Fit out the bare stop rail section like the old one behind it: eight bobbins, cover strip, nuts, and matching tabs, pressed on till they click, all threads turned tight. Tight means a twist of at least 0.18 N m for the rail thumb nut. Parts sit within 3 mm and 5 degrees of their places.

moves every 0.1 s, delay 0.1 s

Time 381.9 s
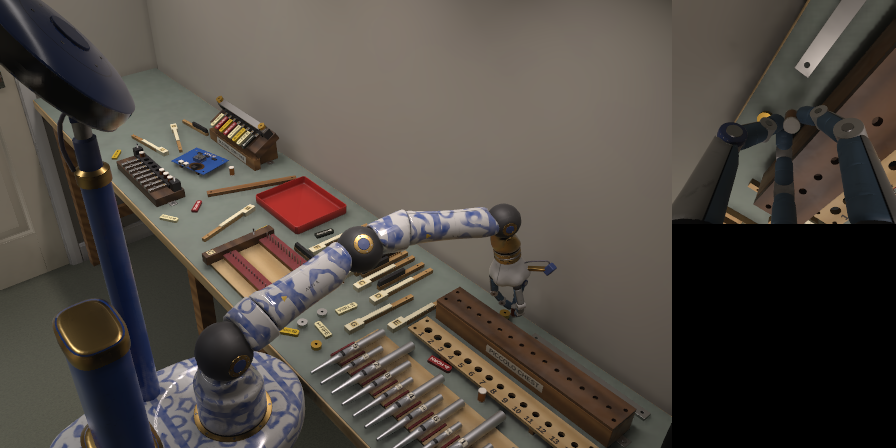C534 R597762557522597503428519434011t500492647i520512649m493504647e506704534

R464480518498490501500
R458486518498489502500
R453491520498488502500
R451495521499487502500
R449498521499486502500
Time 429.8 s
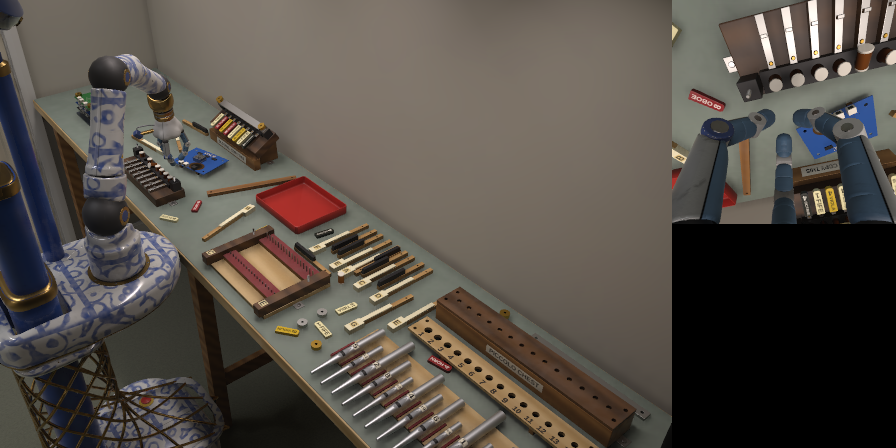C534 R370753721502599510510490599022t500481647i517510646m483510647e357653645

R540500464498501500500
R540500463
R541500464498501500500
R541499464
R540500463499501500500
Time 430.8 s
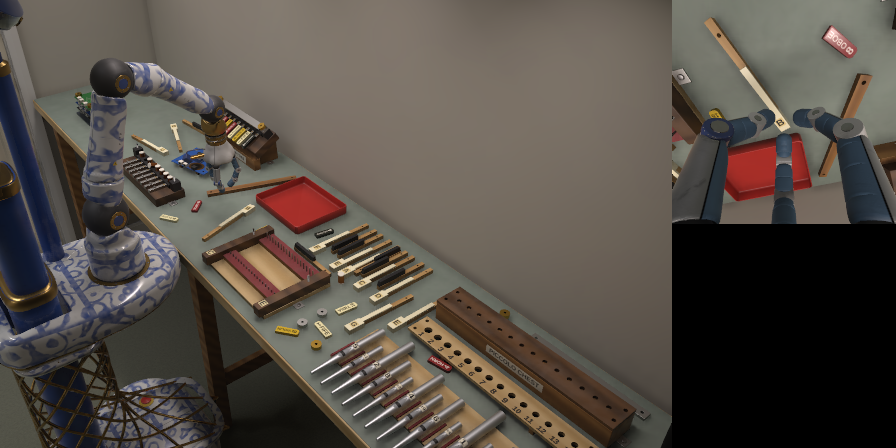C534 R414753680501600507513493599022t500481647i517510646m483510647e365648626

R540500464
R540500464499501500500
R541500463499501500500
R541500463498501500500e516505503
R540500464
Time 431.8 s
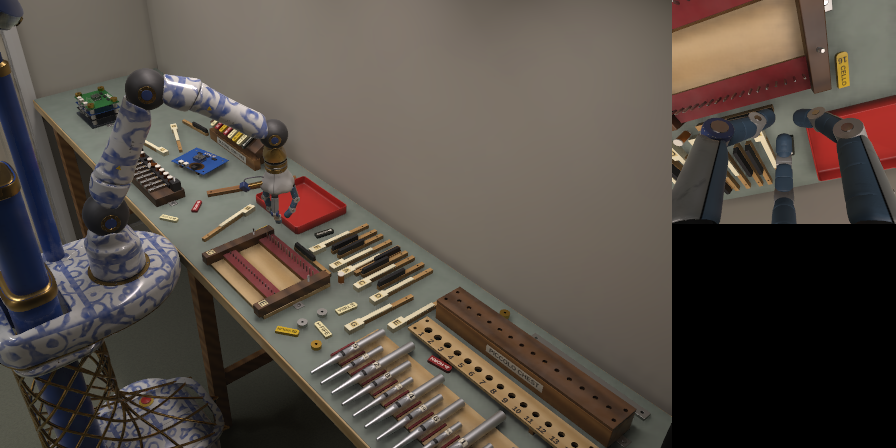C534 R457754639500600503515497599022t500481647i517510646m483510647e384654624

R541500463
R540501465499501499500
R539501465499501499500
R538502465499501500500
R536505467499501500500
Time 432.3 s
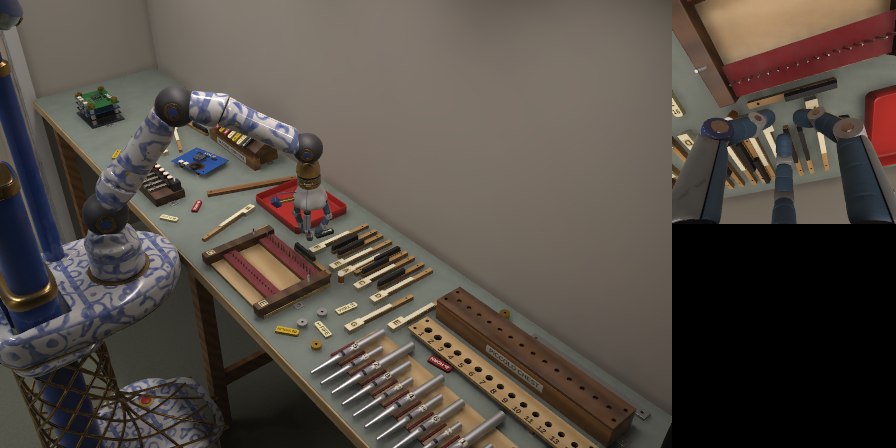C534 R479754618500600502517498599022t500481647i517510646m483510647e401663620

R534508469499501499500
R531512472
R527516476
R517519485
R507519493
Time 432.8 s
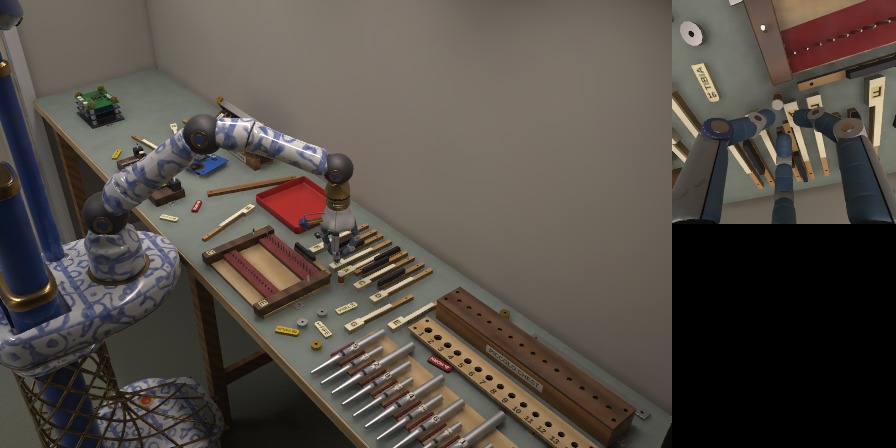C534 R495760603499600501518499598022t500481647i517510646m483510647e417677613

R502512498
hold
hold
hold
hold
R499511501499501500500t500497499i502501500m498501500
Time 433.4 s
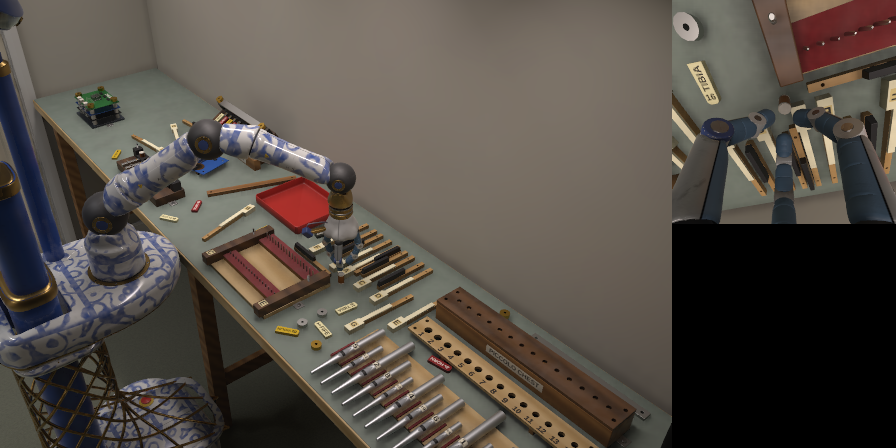C534 R497765602500600501518499598022t500481647i517510646m483510647e419680612

R499522501t500496499i503502500m497502500
R499525500m497502500
R499520500t500498500
R499511500
hold
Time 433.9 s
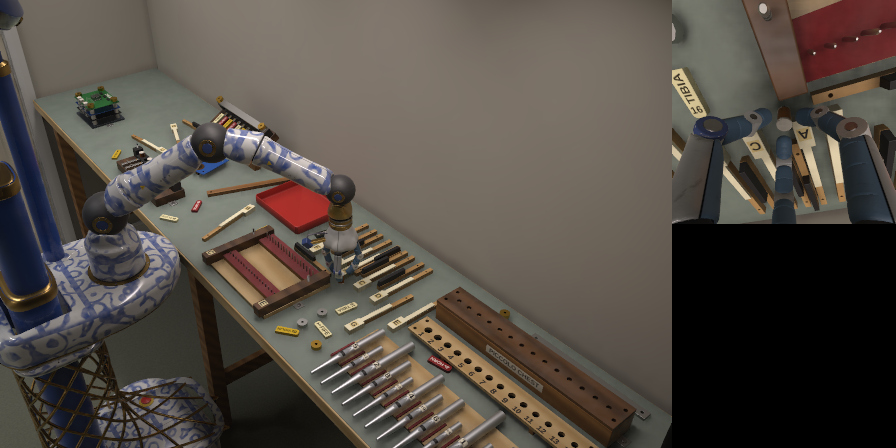C534 R496774602500600500519500598029t500477646i520511646m481511647e421683613

hold
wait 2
Rt500502500i498499500m503498500
Rt500508500i493496500m507496500
Rt500504500i497498500m503498499
Rt500504499i494497498m506497498
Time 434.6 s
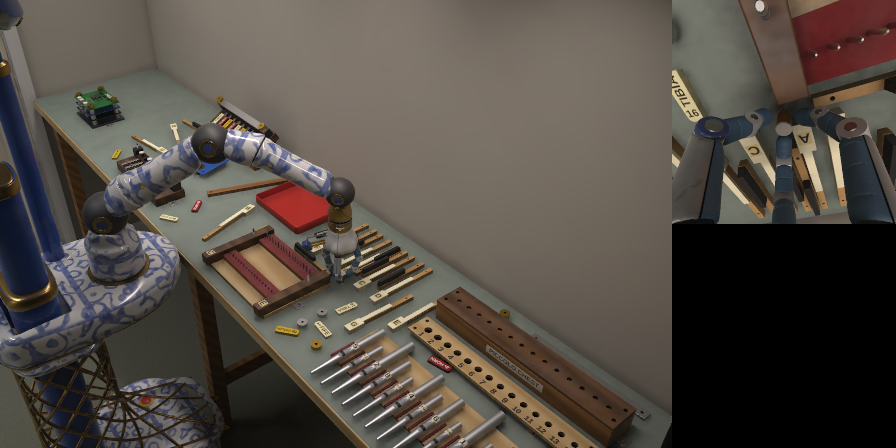C534 R496775602500600500519500598025t500479646i518510646m482510647e421683613

Rt500501500i499499500m502499500
Rt500504501i497498501m503498501
Rt500503501i498499501m503498501
Rt500504500i496498500
Rt500502498i496498497m504497497
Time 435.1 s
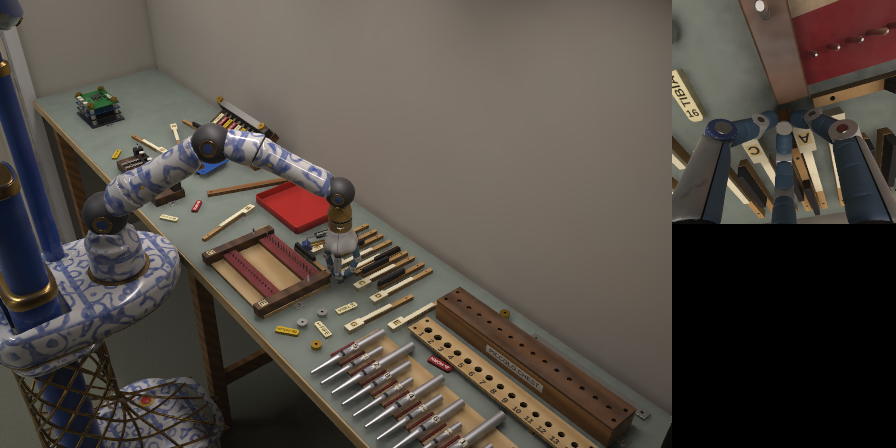C534 R496775602500600500519500598015t500484647i514508647m487508647e421683613

Rt500506496i491495494m509495494
Rt500509495i488493493m512493492
Ri489494494
Rt500508496m511494494
Rm510494494
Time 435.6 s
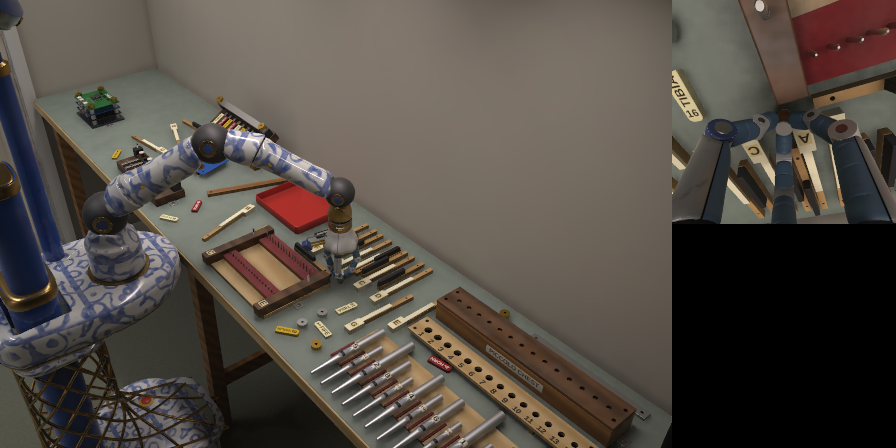C534 R496775602500600500519500598012t500485646i513507646m488507646e421684613

hold
R500498500
R500488501e498497505
R499477502e495493505
R494470505499501500500
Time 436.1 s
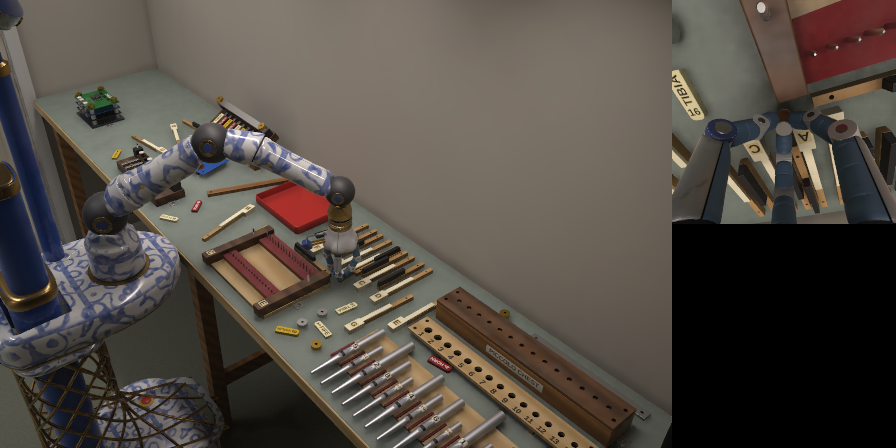C534 R496773602500600500519500598012t500485646i513507646m488507646e420683614

R489468509
R482470516500502501500
R476474523500503501500
R470480528500504500500
R466486531500504500500
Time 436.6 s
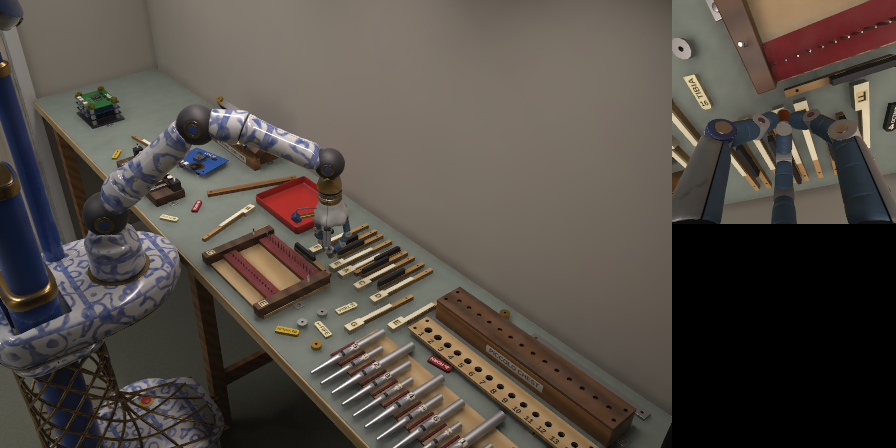C534 R489757609500600499522501598012t500485646i513507646m488507646e411672618

R463491534500505501500
R462496536500505501500
R460499537500505501500
R459499537500505501500
R459499538500505501500
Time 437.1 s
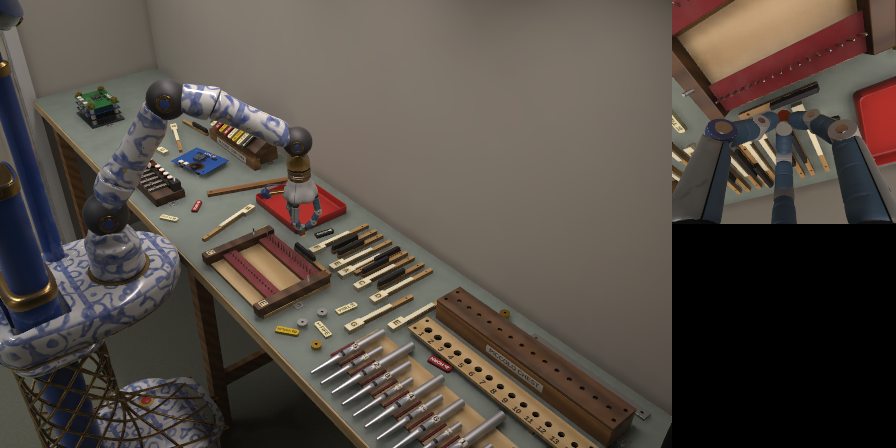C534 R469753628500600499531501595012t500485646i513507646m488507646e394659625

R459499538500505501500
R460500537500505500500
R459500538501506500500
R459499538501506501500
R460499537500505501500
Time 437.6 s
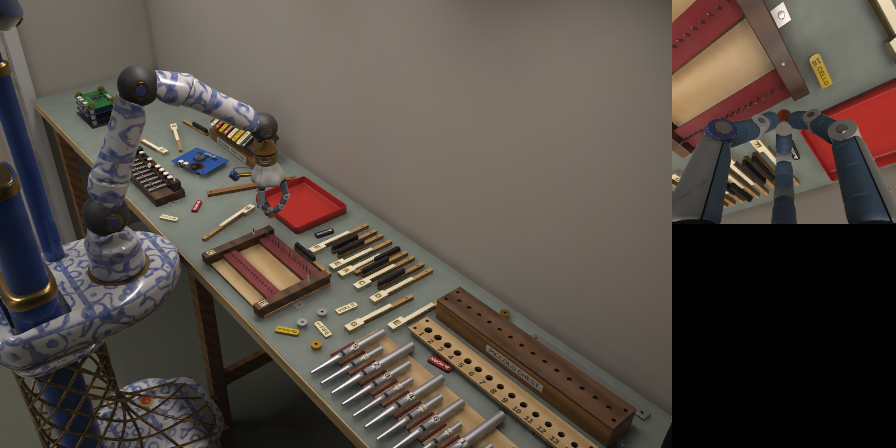C534 R446753650501600499541500591012t500485646i513507646m488507646e378652627

R461500537500505501500
R460500538500505501500
R460500537500505501500
R460499537501505500500
R459499537501505500500
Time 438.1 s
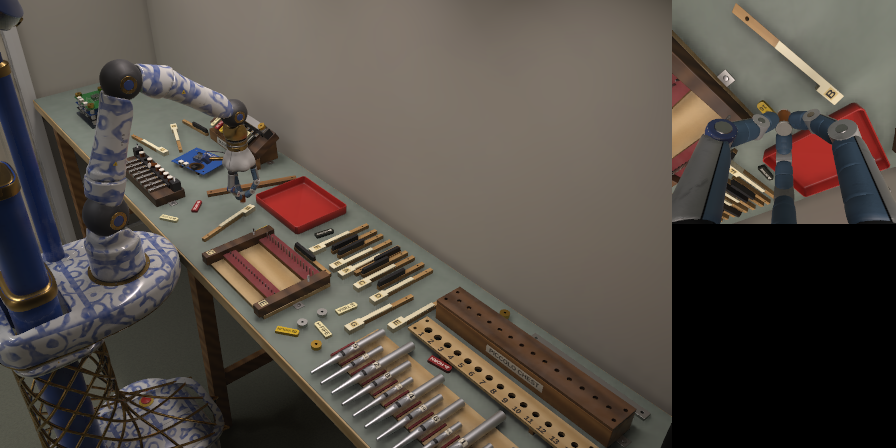C534 R424753671500600499550501587012t500485646i513507646m488507646e368649629

R459500538501505501500
R460500538500505501500
R460500538500505500500
R459500538501505500500
R460499537501506501500e489504517
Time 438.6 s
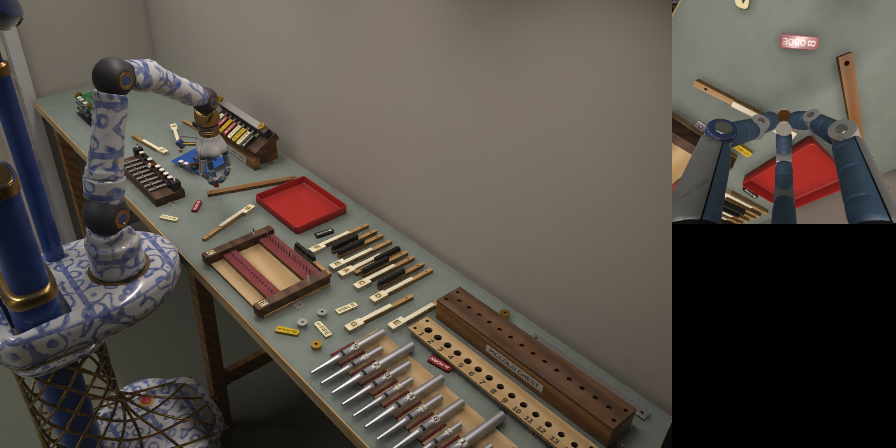C534 R402753692500600499558501582012t500485646i513507646m488507646e363650634

R460500536501506501500
R459500538501505500500
R459500538500505500500
R460500537500505501500
R460500538501505501500
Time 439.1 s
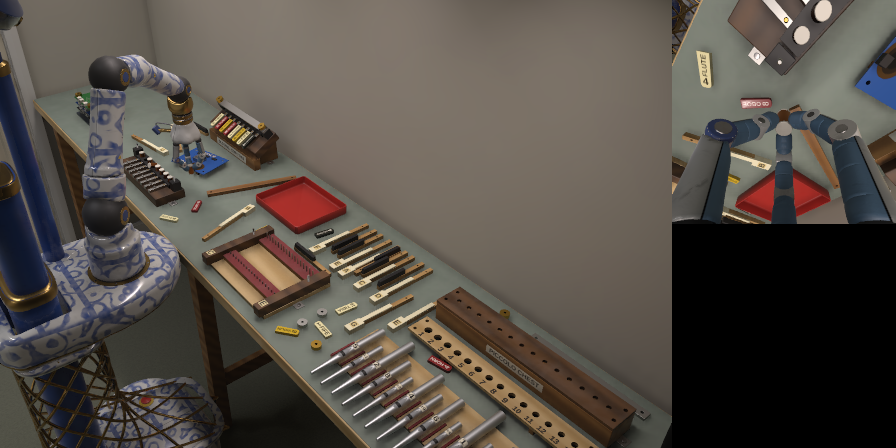C534 R380753713500600499566501575012t500485646i513507646m488507646e357653645

R460500538501505500500
R460500537501505500500
R460500537501505500500
R462500536501505500500
R463502534501505501500
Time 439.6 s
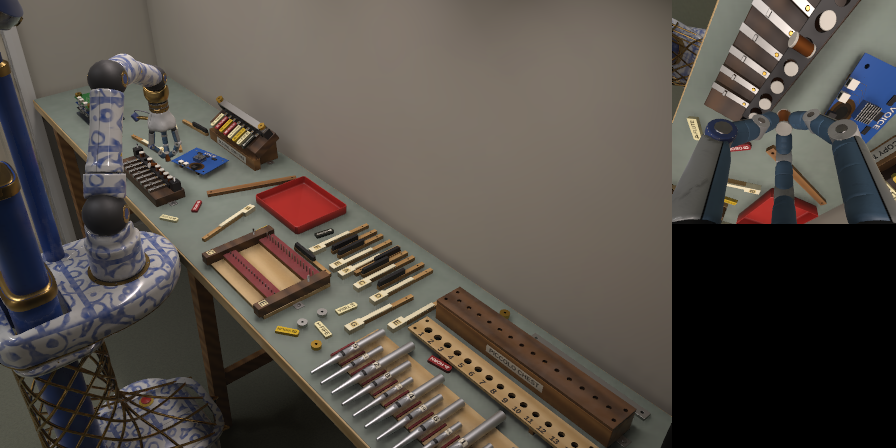C534 R358753734500600499573501568012t500485646i513507646m488507646e350662659

R465504532501505501500
R468505530501504500500
R472509526501503500500
R477513522501503500500
R486516514
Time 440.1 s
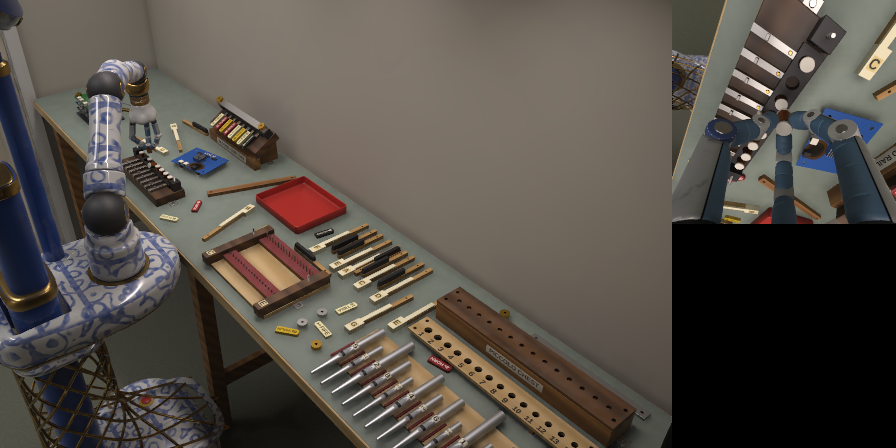C534 R340756752500600499579501562012t500485646i513507646m488507646e343675673

R495517505
R499511501
hold
hold
hold
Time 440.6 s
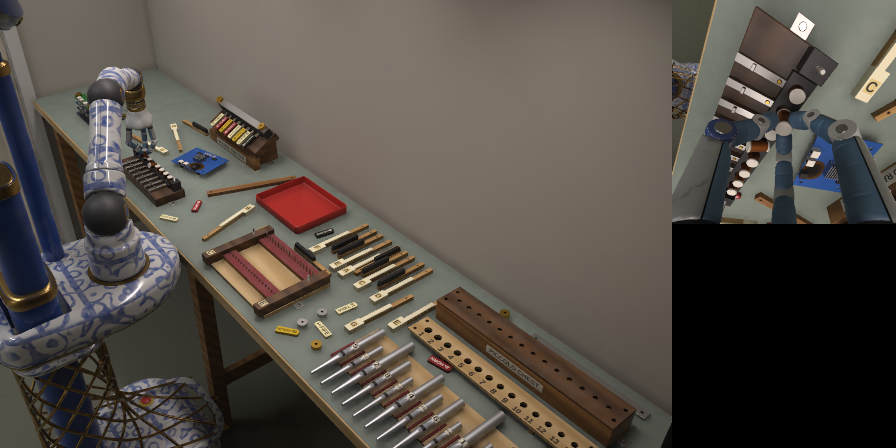C534 R336762756500600500579500561012t500485646i513507646m488507646e341681677

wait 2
R500501499
R500502499
R500503499
R500504500
R500504500
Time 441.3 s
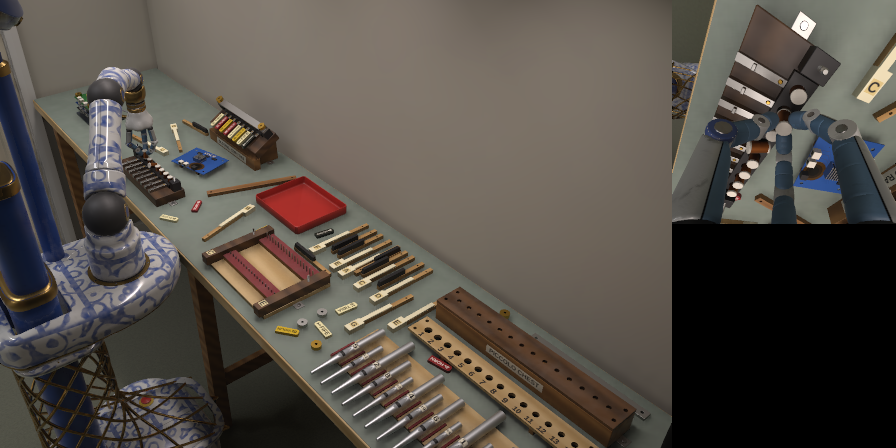C534 R336763755500600500579500561012t500485646i513507646m488507646e341681677

R500504500
R500505500
R500504500
R500502499t500508496i490494494m509494495
hold
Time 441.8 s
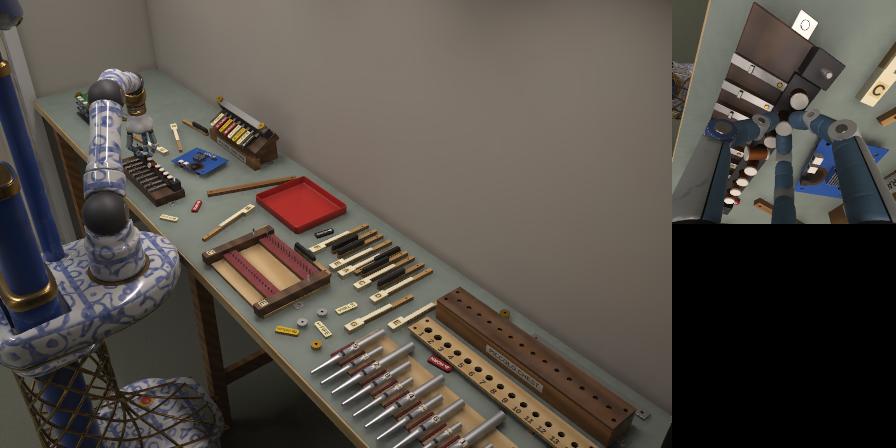C534 R336766756500600500579500561012t500485646i513507646m488507646e341681677

R500500500
hold
Rt500506497i492495496m507495496
Rt500502499i497498499m502498499
Rt500499500i501500500m499500500
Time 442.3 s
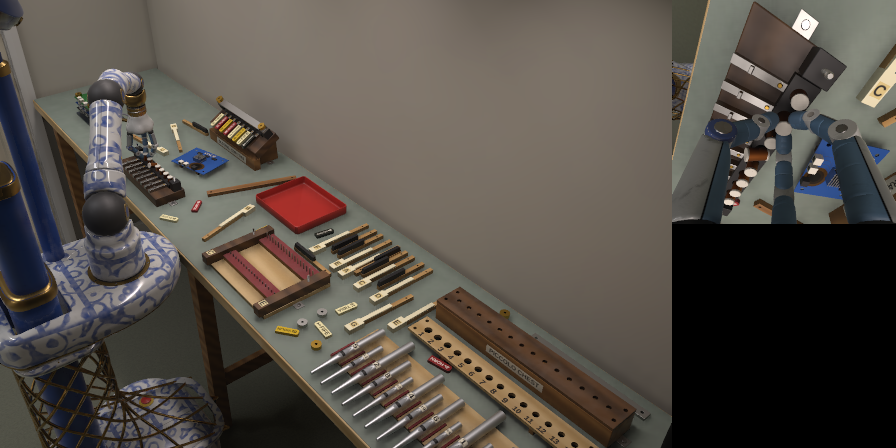C534 R336766756500600500579500561012t500485646i513507645m488507646e341681677

Rt500499500i501501500m499501500
Rt500498500i502501500m499501500
Rm499501500
hold
Rm498501500
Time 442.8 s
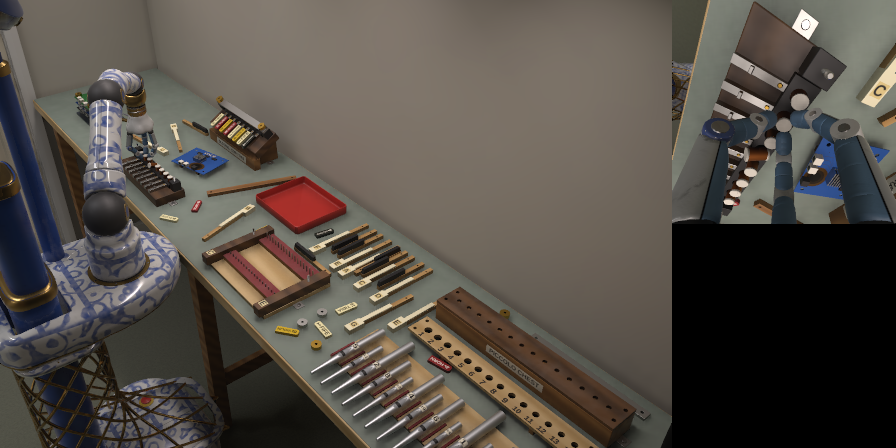C534 R336766756500600500579500561017t500483646i515508646m486508646e341681677

Rt500499500i501501500m498501500
Rm498501500
hold
hold
hold
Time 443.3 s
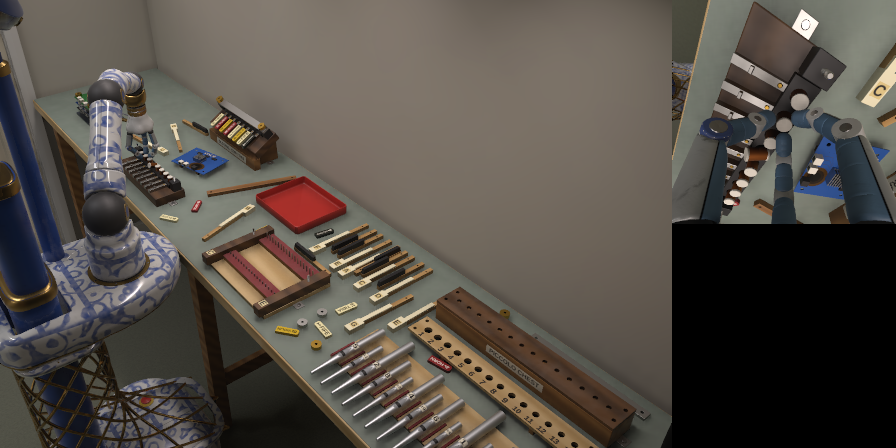C534 R336766756500600500579500561020t500482646i516509646m484509646e341681677

R500492499501496499500t500498500i502501500m498501500
R500485497502490497500
R500487494504475493500t500498500i502502500m498501500
R500493492505460489500
R500496490504453485500
